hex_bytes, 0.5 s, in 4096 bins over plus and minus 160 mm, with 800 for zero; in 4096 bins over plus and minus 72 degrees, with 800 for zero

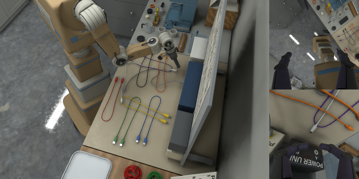R 234 1106 964, 37 92 9, -25 1 97, 26, tips 0 -22 130, 0 21 131. L -207 620 1438, 0 100 0, 57 0 -82, 126, tips 0 75 146, 0 -74 147. Base. Camera 1177, -2 82 57, 100 3 0

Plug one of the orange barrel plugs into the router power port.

73FC908676CA8474E3C9E800800800800800800800800800800800800000800800800800800800800800800
